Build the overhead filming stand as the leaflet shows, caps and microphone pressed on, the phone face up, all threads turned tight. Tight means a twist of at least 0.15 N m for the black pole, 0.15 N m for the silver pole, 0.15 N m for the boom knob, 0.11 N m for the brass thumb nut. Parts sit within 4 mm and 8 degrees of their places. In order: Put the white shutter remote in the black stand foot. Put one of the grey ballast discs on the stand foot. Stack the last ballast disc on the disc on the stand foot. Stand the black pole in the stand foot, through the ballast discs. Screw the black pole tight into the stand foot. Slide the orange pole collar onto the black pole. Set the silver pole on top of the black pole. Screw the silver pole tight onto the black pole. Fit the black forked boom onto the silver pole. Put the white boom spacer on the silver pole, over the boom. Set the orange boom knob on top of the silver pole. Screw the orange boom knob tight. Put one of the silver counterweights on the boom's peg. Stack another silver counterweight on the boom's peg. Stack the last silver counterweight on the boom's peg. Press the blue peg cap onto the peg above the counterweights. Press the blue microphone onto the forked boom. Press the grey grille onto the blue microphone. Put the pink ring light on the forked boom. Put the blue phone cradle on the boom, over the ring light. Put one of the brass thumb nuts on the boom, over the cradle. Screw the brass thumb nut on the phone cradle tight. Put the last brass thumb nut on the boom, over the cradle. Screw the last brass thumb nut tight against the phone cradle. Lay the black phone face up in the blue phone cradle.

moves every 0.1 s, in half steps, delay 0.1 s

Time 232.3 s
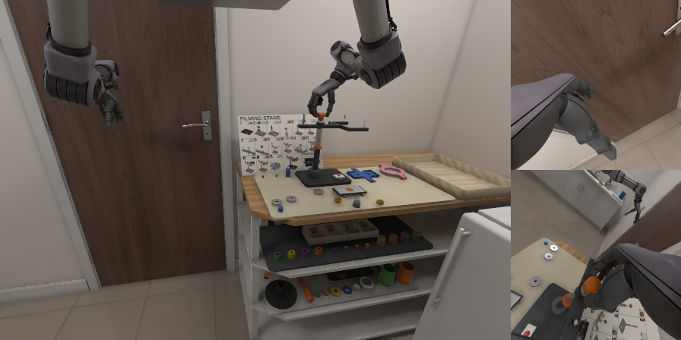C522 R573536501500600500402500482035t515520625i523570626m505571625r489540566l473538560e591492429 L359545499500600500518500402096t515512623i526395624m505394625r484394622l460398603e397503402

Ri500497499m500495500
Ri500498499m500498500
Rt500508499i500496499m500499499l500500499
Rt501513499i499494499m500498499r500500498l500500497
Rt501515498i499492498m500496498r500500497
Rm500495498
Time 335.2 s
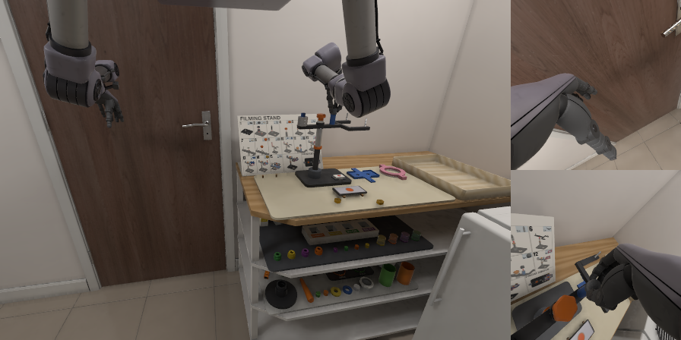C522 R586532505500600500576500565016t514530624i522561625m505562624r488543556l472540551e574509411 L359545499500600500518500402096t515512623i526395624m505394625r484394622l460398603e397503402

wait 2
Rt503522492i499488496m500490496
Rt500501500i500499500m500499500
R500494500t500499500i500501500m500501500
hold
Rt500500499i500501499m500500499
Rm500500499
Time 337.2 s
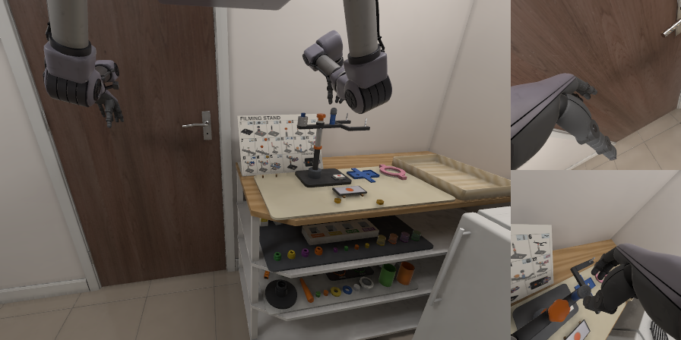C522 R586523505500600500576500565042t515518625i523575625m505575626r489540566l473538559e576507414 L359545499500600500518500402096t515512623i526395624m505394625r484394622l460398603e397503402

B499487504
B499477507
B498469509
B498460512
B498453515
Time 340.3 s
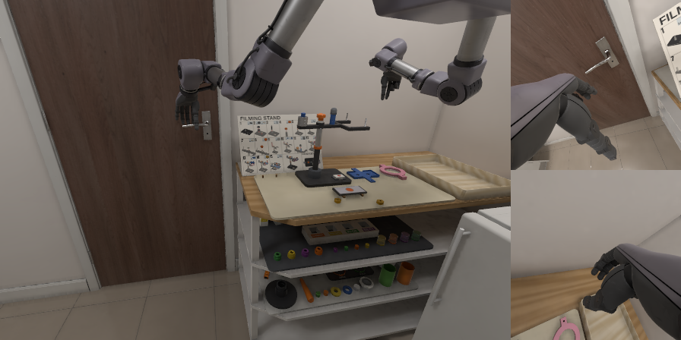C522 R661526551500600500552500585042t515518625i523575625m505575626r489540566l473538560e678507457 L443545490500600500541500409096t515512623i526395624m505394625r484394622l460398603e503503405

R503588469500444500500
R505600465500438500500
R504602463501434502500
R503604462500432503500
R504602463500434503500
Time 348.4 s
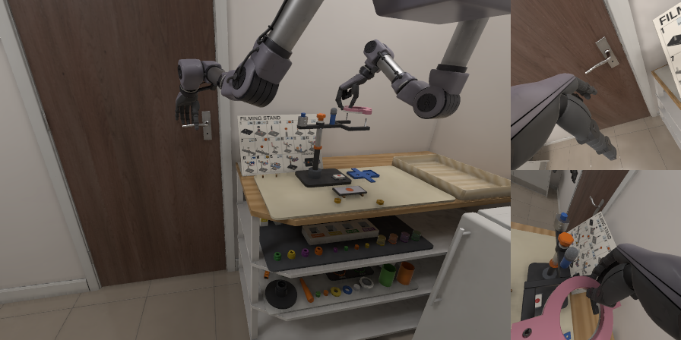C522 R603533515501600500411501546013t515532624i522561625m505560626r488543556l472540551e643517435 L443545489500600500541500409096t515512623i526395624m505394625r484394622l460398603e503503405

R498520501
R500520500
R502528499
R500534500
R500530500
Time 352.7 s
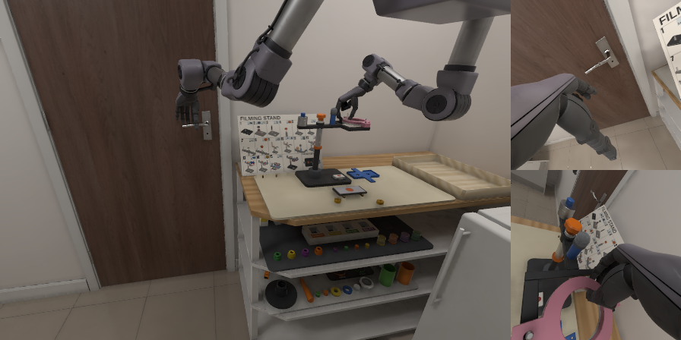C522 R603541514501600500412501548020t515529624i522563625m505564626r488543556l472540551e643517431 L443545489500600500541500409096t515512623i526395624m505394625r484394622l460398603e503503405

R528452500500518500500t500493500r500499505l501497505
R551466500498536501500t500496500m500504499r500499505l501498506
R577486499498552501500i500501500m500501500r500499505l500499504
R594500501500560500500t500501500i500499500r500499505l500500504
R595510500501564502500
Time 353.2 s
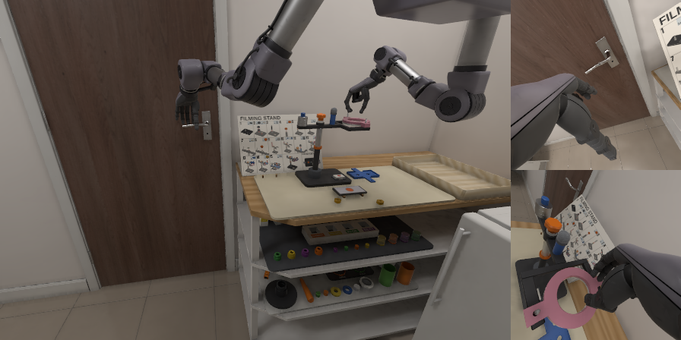C522 R616534514501600500430501572034t515522624i523571625m505571625r489540563l473538557e653517429 L443545490500600500541500409096t515512623i526395624m505394625r484394622l460398603e503503405

R592516500501564502500
R584530502500564500500
R574548502500560500500
R557578500502540499500
R543604499
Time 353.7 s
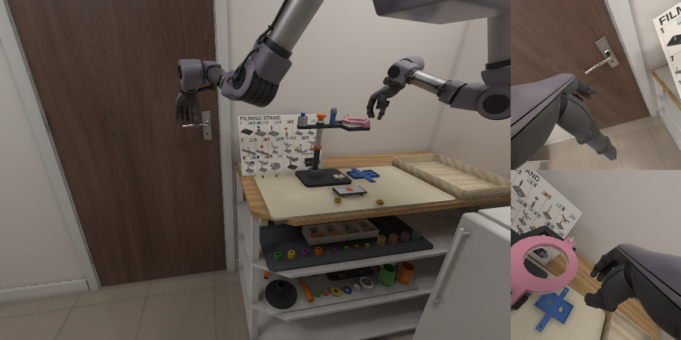C522 R639544515499600500480500598032t515523624i523570625m505571625r489540566l473538560e675512417 L443545490500600500541500409096t515512623i526395624m505394625r484394622l460398603e503503405

R523620500
R509626498
R499624498500500500500
R499626498
R499624498
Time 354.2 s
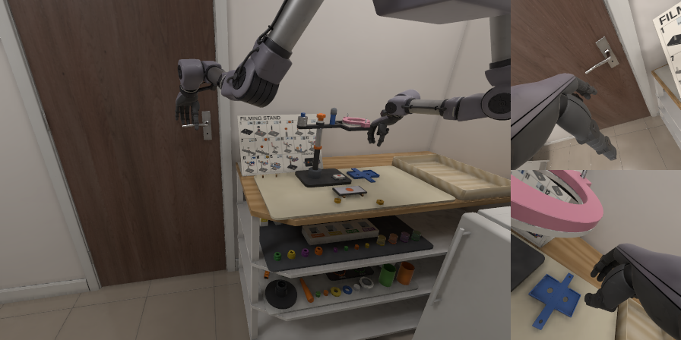C522 R643573514500600500482500598032t515523624i523570625m505571625r489540566l473538560e673512414 L443545489500600500541500409096t515512623i526395624m505394625r484394622l460398603e503503405

R499618498
R499594498
R497564500
R497536500
hold
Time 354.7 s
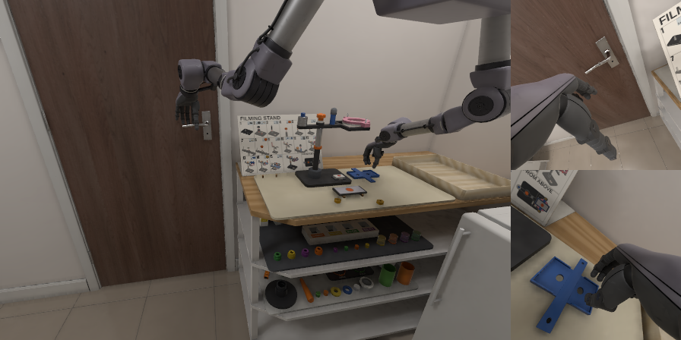C522 R642598514500600500482500598032t515523624i523570625m505571625r489540566l473538560e664515419 L443545490500600500541500409096t515512623i526395624m505394625r484394622l460398603e503503405

hold
hold
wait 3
Rt500496500i500504500m500503500
Rt500493500i501507500m500507500
Rt500490500i501510500m500510500
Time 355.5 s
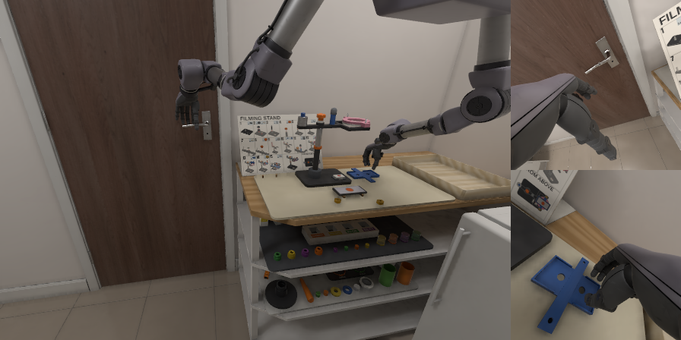C522 R642598514500600500482500598038t515520624i523573625m505573625r489540566l473538560e664515419 L443545490500600500541500409096t515512623i526395624m505394625r484394622l460398603e503503405

Rt500489500i501511500m500511500
Rt500488500i501511500m500511500
Rt500488500i501511500m500511500
Rt500488500i501511500m500511500
Rt500489500i501510500m500510500
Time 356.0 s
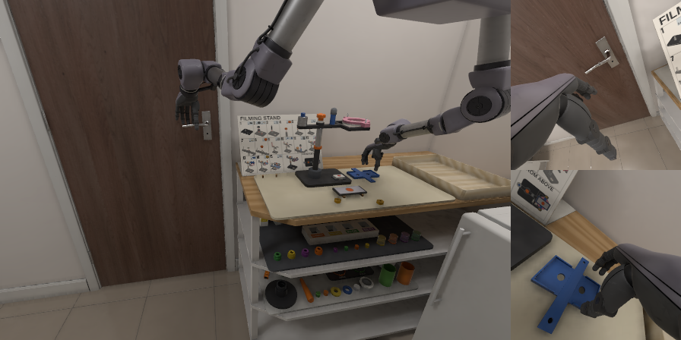C522 R642598514500600500482500598072t515503625i524590626m505591626r489540566l473538560e664515419 L443545490500600500541500409096t515512623i526395624m505394625r484394622l460398603e503503405

Rt500493500
hold
hold
hold
R501508502
R501522502
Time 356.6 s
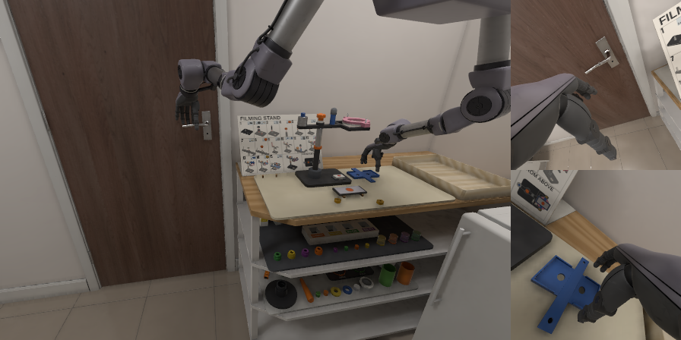C522 R642598514500600500482500598086t515496625i525597626m505597625r489540566l473538560e664515419 L443545490500600500541500409096t515512623i526395624m505394625r484394622l460398603e503503405

R503532500
R502534499
R502532499
R500524500
R499514498
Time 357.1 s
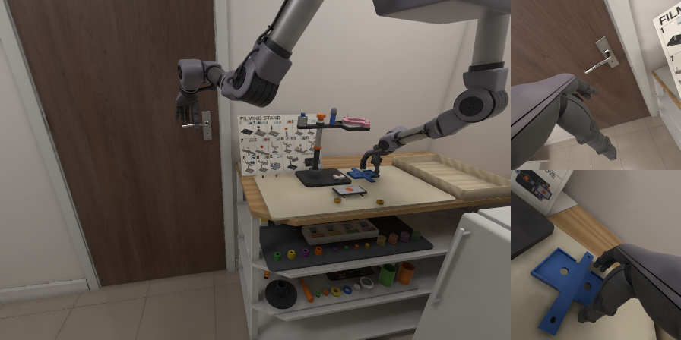C522 R643606514500600500482500598086t515496625i525597626m505597625r489540566l473538560e661516423 L443545490500600500541500409096t515512623i526395624m505394625r484394622l460398603e503503405

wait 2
R501500502
hold
Rt500503500i500497500m500497500
Rt500504500i500495500m500495500
hold
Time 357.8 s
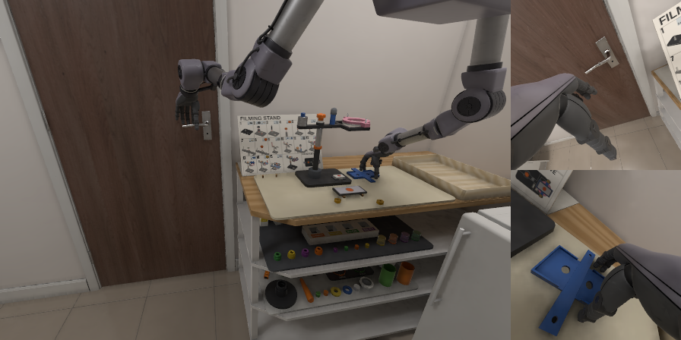C522 R643607514500600500482500598081t515499625i525594626m505595625r489540566l473538560e661516424 L443545490500600500541500409096t515512623i526395624m505394625r484394622l460398603e503503405

Rt500504500i500496500m500495500
Rt500504500i500495500m500495500
Rt500504500m500495500
Rt500504500i500495500m500495500
Rt500504500i500495500m500495500
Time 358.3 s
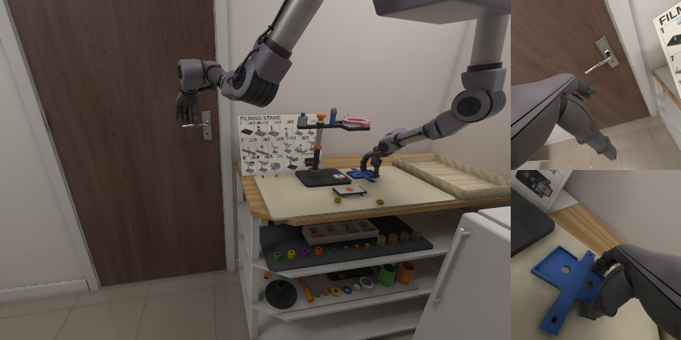C522 R643607514500600500482500598069t515504625i524588625m505588625r489540566l473538560e661516424 L443545490500600500541500409096t515512623i526395624m505394625r484394622l460398603e503503405

Rt500504500i500495500m500495500
Rt501500500i500495500m500495500
Rt500505500i500498500m500498499
Rt501518500i500493500m500493499r500500498l500500498
Rt501530497i499489499m500489498r500500497
Rt502531496i499487499m500487497l500500497
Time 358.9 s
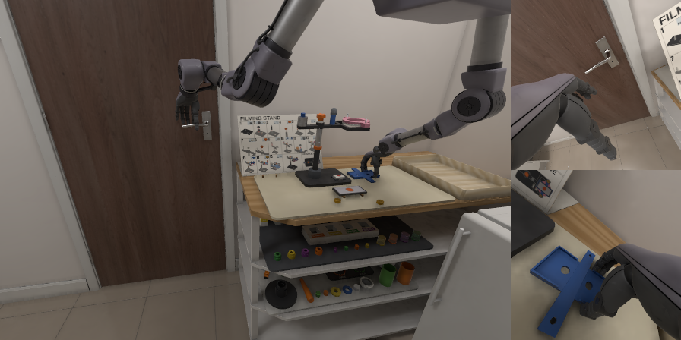C522 R643607514500600500482500598062t515506625i524584626m505584625r489540565l473538559e661516424 L443545490500600500541500409096t515512623i526395624m505394625r484394622l460398603e503503405

Ri499485499m500485497r500500497
Rr500500497l500500498
R500486500l500500498
R500460500r500500497l500500498
R501430504
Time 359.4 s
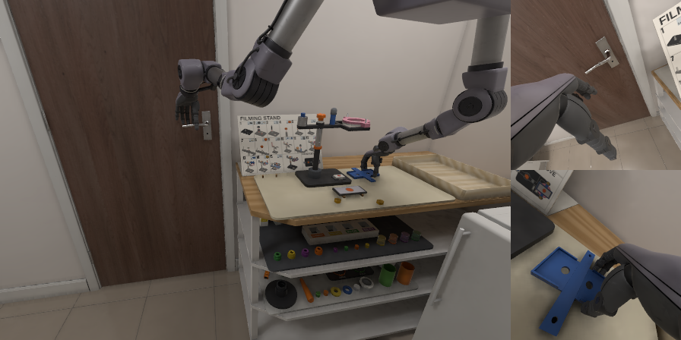C522 R643605514500600500482500598061t514508625i524584626m505584625r489540560l473538555e661516423 L443545490500600500541500409096t515512623i526395624m505394625r484394622l460398603e503503405

R500400510r500501497l500501498
R499382521
R497378531
R497384544500496500500i499485498r500501499l500501498
R497384557500490500500
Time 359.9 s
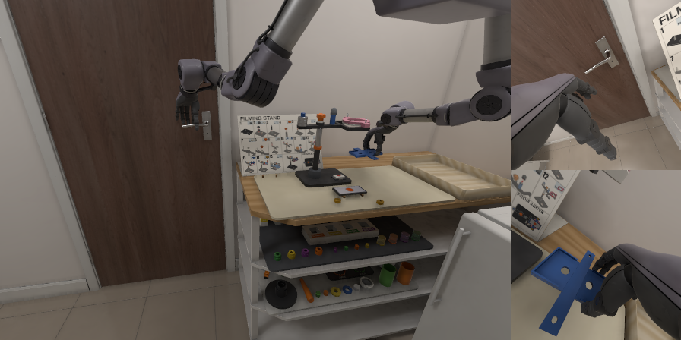C522 R642574521500600500481500598061t514508625i524584626m505584625r488541557l473539553e671513420 L443545489500600500541500409096t515512623i526395624m505394625r484394622l460398603e503503405

R497390567500486500500
R497396575498484501500
R496402581498484501500
R497406585500484500500
R495408586500484500500
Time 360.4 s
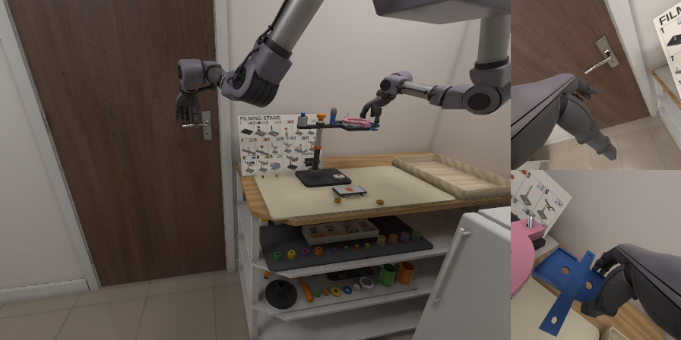C522 R642550538500600500469500595061t514508625i524584625m505584625r488542557l472540551e678511437 L443545490500600500541500409096t515512623i526395624m505394625r484394622l460398603e503503405

R495410586500486500500
R496420578500488500500
R497438559500490500500
R498462535500494500500
R499484514
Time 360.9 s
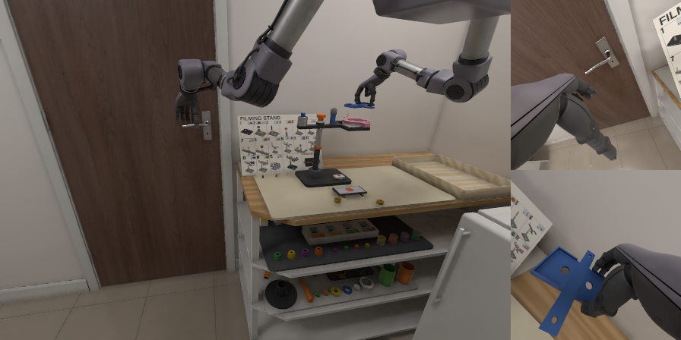C522 R640529557500600500458500591061t514508625i524584625m505584625r488542557l472540551e679504463 L443545490500600500541500409096t515512623i526395624m505394625r484394622l460398603e503503405

hold
hold
R500500500
B500501500
B499507496
B496518490
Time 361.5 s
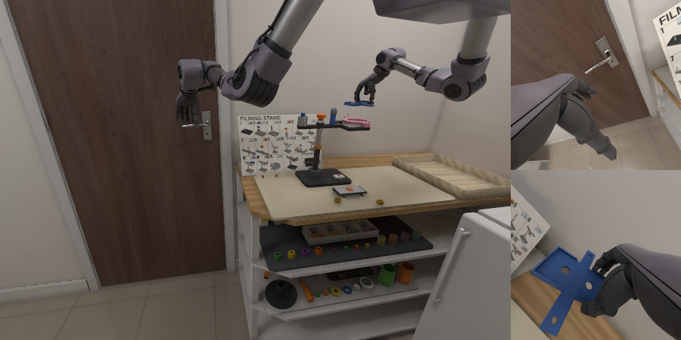C522 R641529558500600500458500591061t514508625i524584625m505584625r488542557l472540551e679504464 L443545490500600500541500409096t515512623i526395624m505394625r484394622l460398603e503503405

B494531484
B491542478
B490552472
B489559468
B488563466
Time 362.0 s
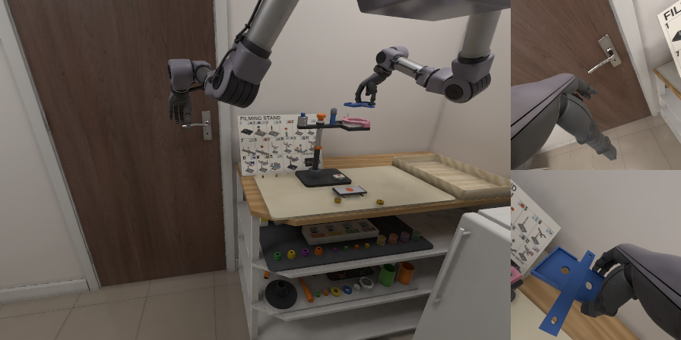C522 R637529545500600500464500593061t514508625i524584625m505584625r488542557l472540551e669504448 L435545490500600500535500406096t515512623i526395624m505394625r484394622l460398603e489503401

B487565465
B488562467
B489559468
B490552472
B492543477
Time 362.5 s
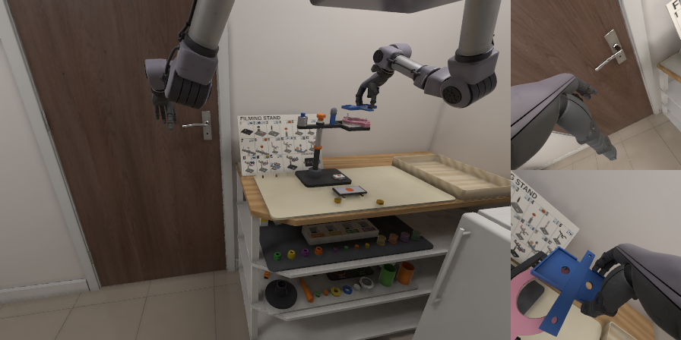C522 R625529519500600500477500597061t514508625i524584625m505584625r488542557l472540551e642504417 L417545491500600500523500403096t515512623i526395624m505394625r484394622l460398603e458503396

B494532482
B496519489
hold
hold
hold
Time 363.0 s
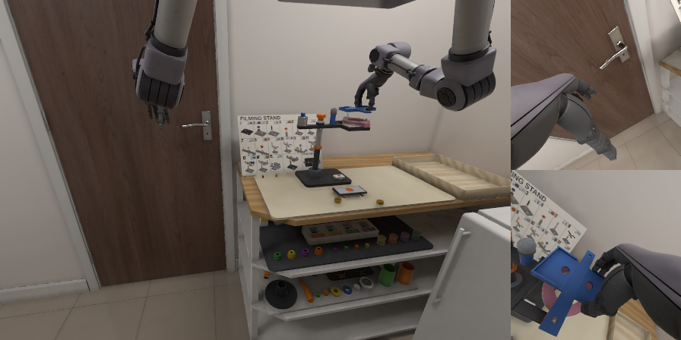C522 R620529510500600500481500598061t514508625i524584625m505584625r488542557l472540551e635504410 L412545492500600500518500402096t515512623i526395624m505394625r484394622l460398603e450503395

hold
hold
Rt504530495r500501499l500501499
hold
hold
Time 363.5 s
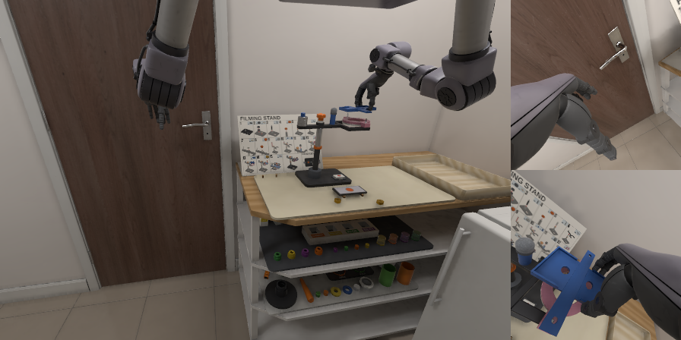C522 R621529511500600500481500598061t515508625i524584625m505584625r488543556l472540551e635504410 L412545492500600500518500402096t515512623i526395624m505394625r484394622l460398603e450503395

hold
hold
R503500500t502529496
R507500502
hold
R501500502
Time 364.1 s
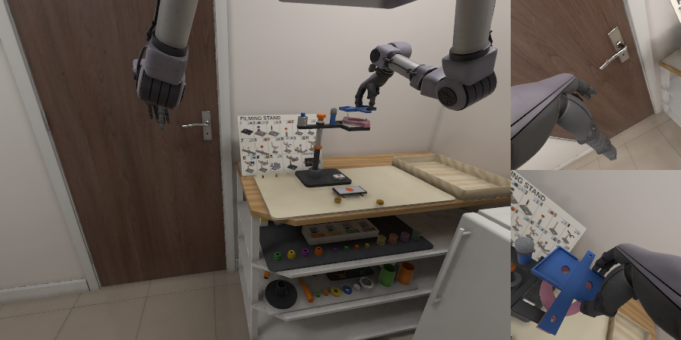C522 R622529511500600500481500598061t516508624i524584625m505584625r488543556l472540550e636504410 L412545492500600500518500402096t515512623i526395624m505394625r484394622l460398603e450503395

hold
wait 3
Rt501529495
hold
hold
hold
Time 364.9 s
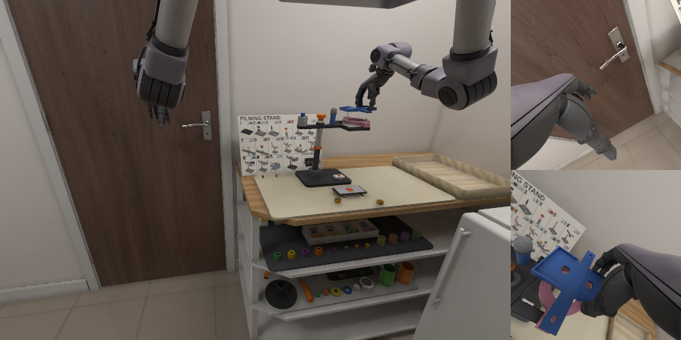C522 R621529511500600500481500598061t515508624i524584625m505584625r488543556l472540550e636504410 L412545492500600500518500402096t515512623i526395624m505394625r484394622l460398603e450503395

hold
R500516500500500503500
R503530500499498506500
R503532500499498506500
R501524502
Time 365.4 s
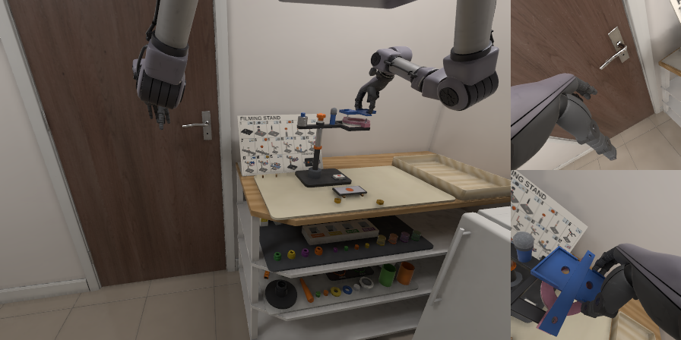C522 R622534511497600500480500598061t514508624i524584625m505584625r488543556l472540550e636504409 L412545492500600500518500402096t515512623i526395624m505394625r484394622l460398603e450503395

R497522500
R499522498
R502520499
R500518500
R500512500
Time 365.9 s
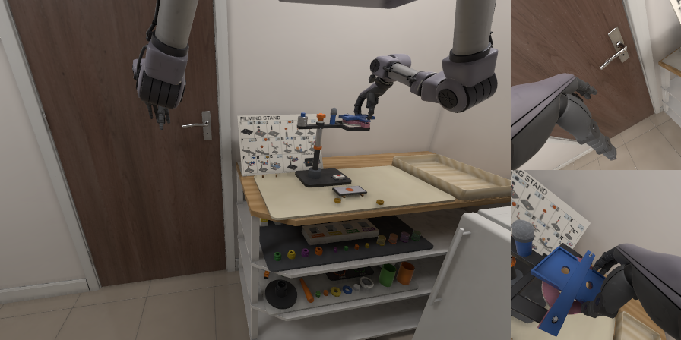C522 R622539511497600499480500598061t514508624i524584625m505584625r488543556l472540550e634505408 L412545492500600500518500402096t515512623i526395624m505394625r484394622l460398603e450503395

hold
hold
hold
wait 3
R501500502
hold
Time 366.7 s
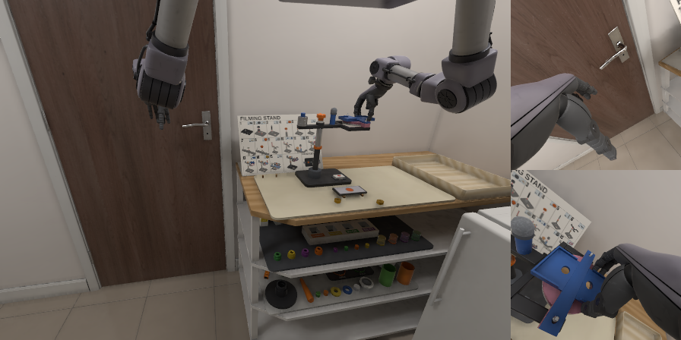C522 R622540511497600500480500598061t514508624i524584625m505584625r488543556l472540550e634506408 L412545492500600500518500402096t515512623i526395624m505394625r484394622l460398603e450503395

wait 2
Rt501515499i500492500m500492499
Rt499500500i500499500m500499500
Rt500499500i500501500m500501500
Ri500501500
Rt500501500i500501500m500501500
R502496499t501500500i500501500m500501500
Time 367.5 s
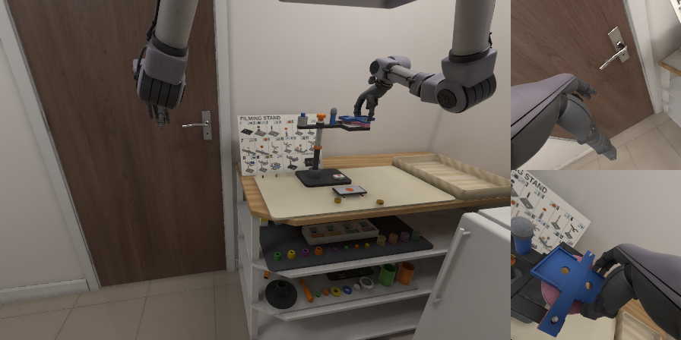C522 R622540511497600500480500598065t514505624i524585625m505585625r488543556l472540550e634506408 L412545492500600500518500402096t515512623i526395624m505394625r484394622l460398603e450503395

R500472497t500496500i500505500m500505500
R495446491500498500500t500493500i501508500m500509500r500498505l500499504
R478434466500494500500t500492500i501509500m500509500r500499505
R457440434500488500500t500496500r500499505l500499504
R437470407500484500500i500502500r500499505l500499504
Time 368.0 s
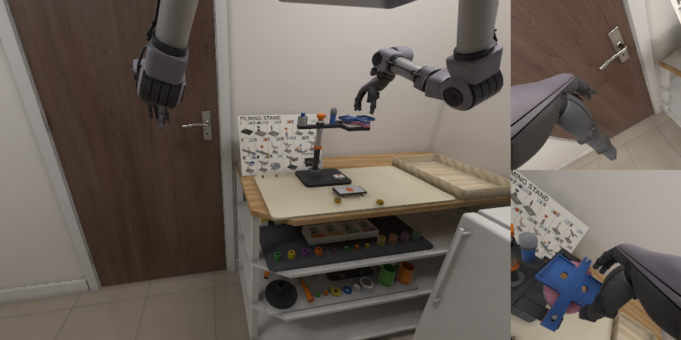C522 R620530508497600500478500598079t514499624i525593625m505593625r488542559l472540553e638504407 L412545492500600500518500402096t515512623i526395624m505394625r484394622l460398603e450503395

R428506396500480500500r500499505l500499504
R427534394499480498500r500499504l500499504
R431550396499480498500l500499503
R439568406500480500500
R444584412500478500500r500500501
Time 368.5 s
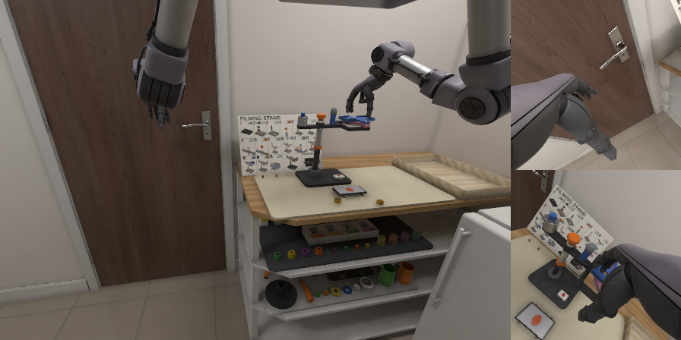C522 R601534480499600500461499592083t515498624i525595625m505595625r489540565l473538559e627512380 L412545492500600500518500402096t515512623i526395624m505394625r484394622l460398603e450503395

R451596421500478500500
R456604427499480498500
R460608429499480498500
R463608435500480500500
R468612441500480500500
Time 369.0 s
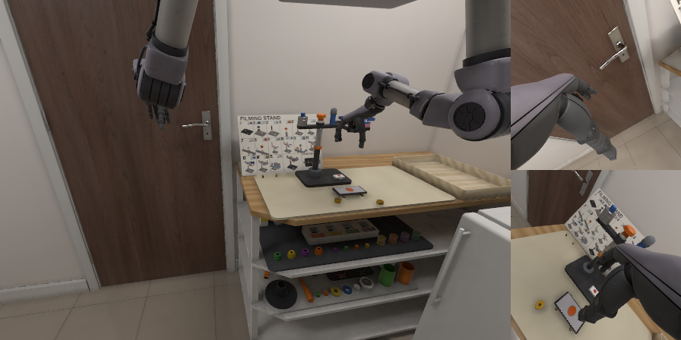C522 R590558461500600500446500584083t515498624i525595625m505595625r489540566l473538560e611513362 L412545492500600500518500402096t515512623i526395624m505394625r484394622l460398603e450503395

R470616447500480500500
R477618459500488500500
R484618471
R491596486
R496570495
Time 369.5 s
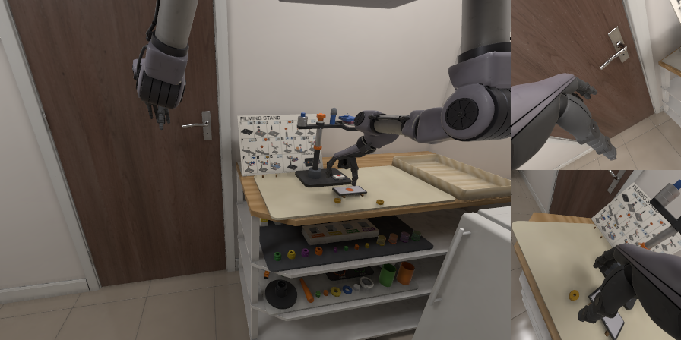C522 R583589449500600500435500576083t515498624i525595625m505595625r489540566l473538560e602512357 L412545492500600500518500402096t515512623i526395624m505394625r484394622l460398603e450503395

R500538500
R502512499
hold
hold
hold
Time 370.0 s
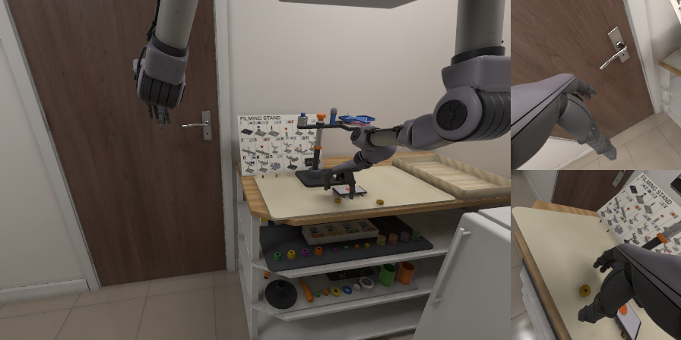C522 R583598448500600500436500576083t515498624i525595625m505595625r489540566l473538560e601513360 L412545492500600500518500402096t515512623i526395624m505394625r484394622l460398603e450503395

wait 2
R500522500t500505500i500497500m500497500
R498544501t500508500i499493500m500493500
R498546501t500511500i499490500m500490500
R500532500t500512500i499489500m500489500
R502516499t500512500i499489500m500489500
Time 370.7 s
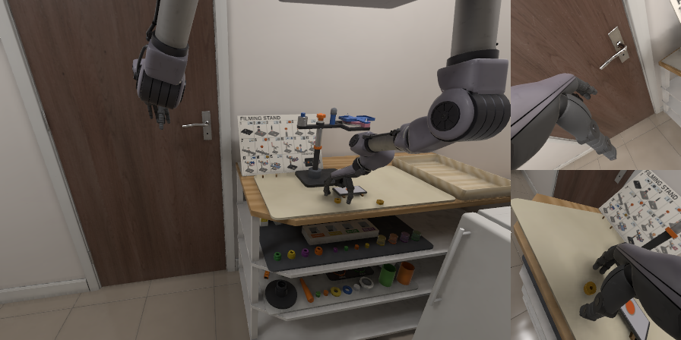C522 R582605448500600500436500576069t515505624i524589625m505589625r489540566l473538560e601514363 L412545492500600500518500402096t515512623i526395624m505394625r484394622l460398603e450503395

Rt500510500i499490500m500489500
Rt501506500i500497500m500497500r500500499l500500499
Rt500498500i500499500m500499500r500499500l500499500
Rt500500501i500498500m500498500l500499500
Rt500502500l500500501
Rt501515498i499492499m500493498r500501498l500501498
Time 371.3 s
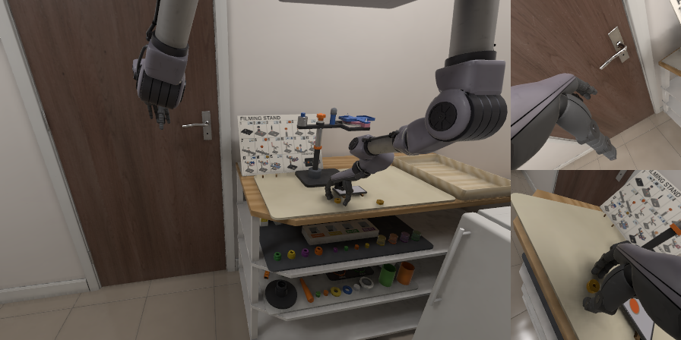C522 R582607448500600500436500576046t515516625i523577626m505577625r489540566l473537560e601514364 L412545492500600500518500402096t515512623i526395624m505394625r484394622l460398603e450503395

Rt500501500i500498500m500499500r500501500l500501500
Rt500501500i500496500m500497500
Rt500500501i500496500m500497501r500500501
Rm500496500
Rt500504500i500495500m500495500
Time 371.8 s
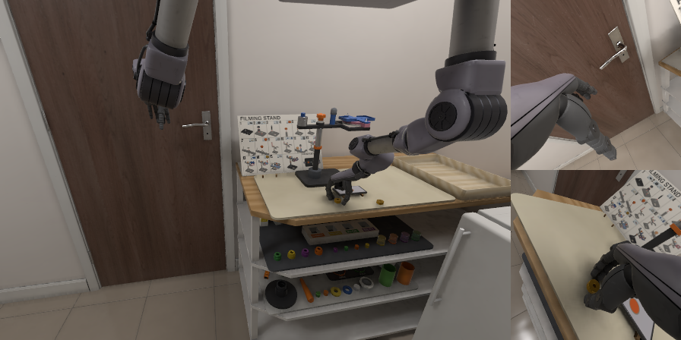C522 R582607448500600500436500576035t515521624i523571625m505572625r489540566l473538559e601514364 L412545492500600500518500402096t515512623i526395624m505394625r484394622l460398603e450503395

Rt500505500i500496500m500495500
Rt500505500i500496500
Ri500495500m500495500
Rt500505500i500496500m500495500
Rt499500500i500495500m500495500
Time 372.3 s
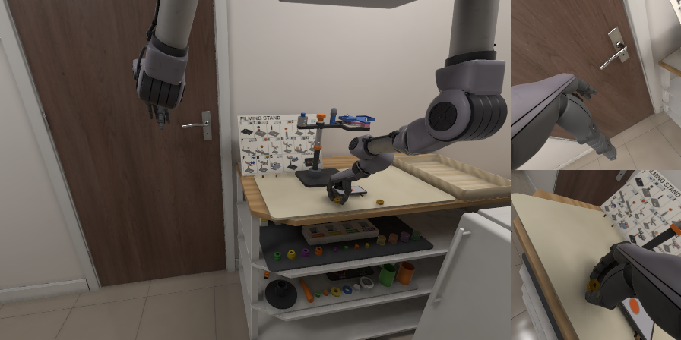C522 R582607448500600500436500576021t515528625i522564625m505564625r489540566l473538560e601514364 L412545492500600500518500402096t515512623i526395624m505394625r484394622l460398603e450503395

Ri500501500m500498500
Rt500507498i500497499m500498499r500500499l500500499
Rt502513496i500496498m500497498r500500497l500500497
Rt502514496i500494498
Rt501509498i500496499r500500497
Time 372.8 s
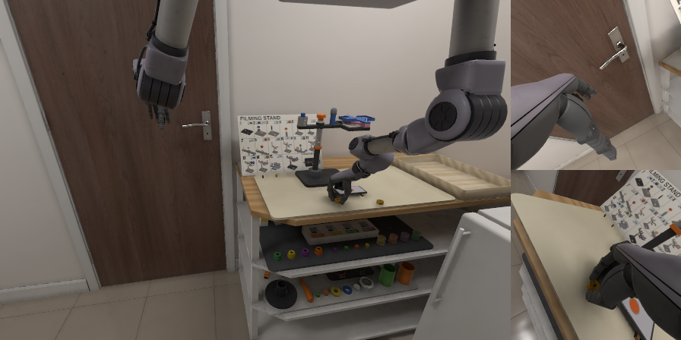C522 R582607448500600500436500576018t515530624i522563625m505563625r489541564l473538558e601514364 L412545492500600500518500402096t515512623i526395624m505394625r484394622l460398603e450503395

R498500501i500495498r500500497l500500498
R498496501500498500500m500495498l500500498
R500474500t501509498i500494499r500500497l500500498
R501446502500500500500i500495499r500501497l500500498
R505414506l500501498
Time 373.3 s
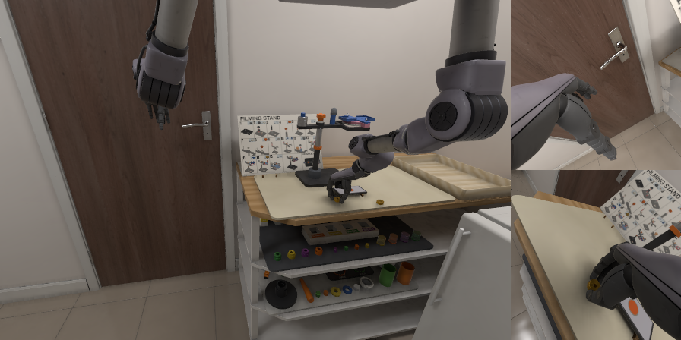C522 R582603448500600500435500576018t515529624i522562625m505563625r489541560l473538555e601514361 L412545492500600500518500402096t515512623i526395624m505394625r484394622l460398603e450503395

R509392514t502511497r500501497l500501498
R516382526500498500500t502512497i499494498m500495498l500501498
R523382535500496500500t502513497r500501498l500501498
R529386546500492500500
R534388555500490500500r500501499l500501499
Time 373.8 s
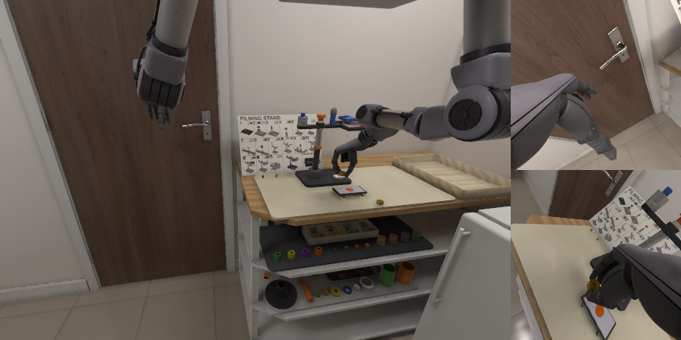C522 R585578453500600500434500575018t515530624i522562625m505563625r488542556l472539552e606512358 L412545492500600500518500402096t515512623i526395624m505394625r484394622l460398603e450503395

R539392561500490500500m500494498
R539398561498492501500
R539398567500492500500
R538402572500490500500
R536412582500490500500
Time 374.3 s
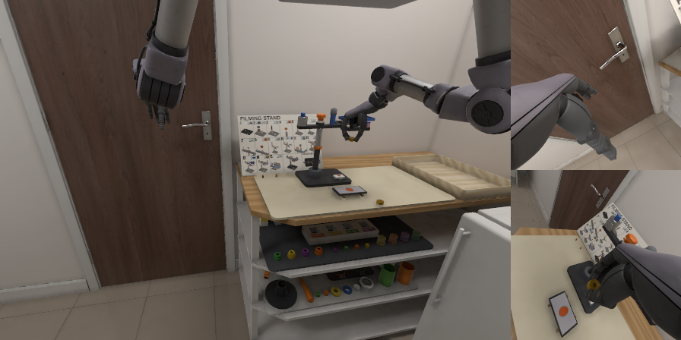C522 R595549469500600500428500570018t515530624i522563625m505563625r488543556l472540551e630510375 L412545492500600500518500402096t515512623i526395624m505394625r484394622l460398603e450503395

R537420593500490500500
R531436601498492501500
R528450611500492500500
R524462622501492502500
R522474622501492502500
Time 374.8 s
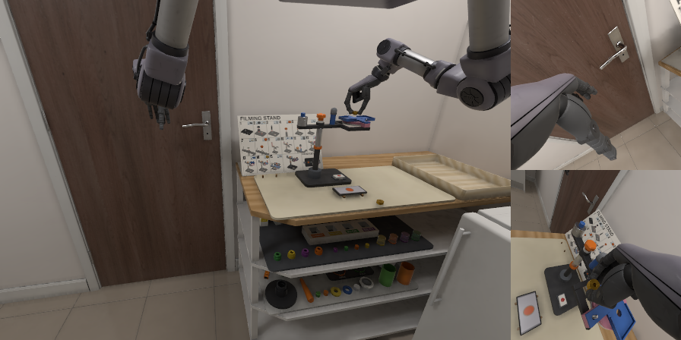C522 R604530494500600500422500563018t515530624i522563625m505563625r488543556l472540551e641502404 L412546492500600500518500402096t515512623i526395624m505394625r484394622l460398603e450503395

R520480620502492499500
R518486614502492499500
R512508581502494499500
R507528546
R502528519
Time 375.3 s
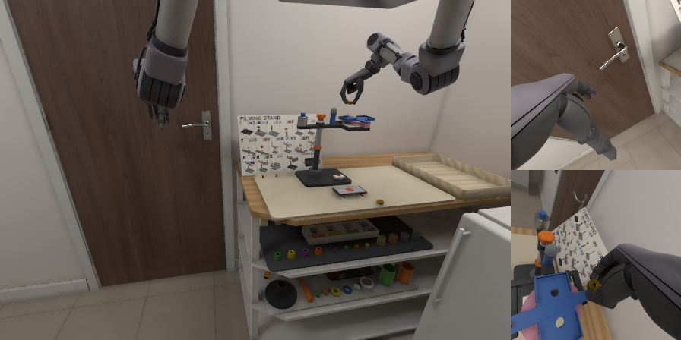C522 R610527524499600500418500557018t515530624i522563625m505563625r488543556l472540551e627496434 L412545492500600500518500402096t515512623i526395624m505394625r484394622l460398603e450503395

hold
hold
hold
hold
hold
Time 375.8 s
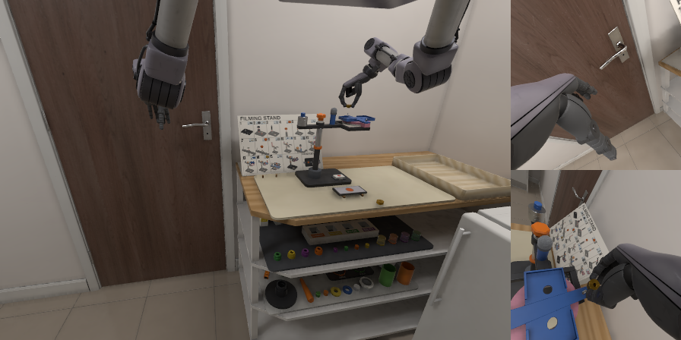C522 R610529525500600501418500557018t515530624i522563625m505563625r488543556l472540551e626496435 L412545492500600500518500402096t515512623i526395624m505394625r484394622l460398603e450503395

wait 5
R503516503
R504530502
R503532500
R500524500
R500518500500498500500
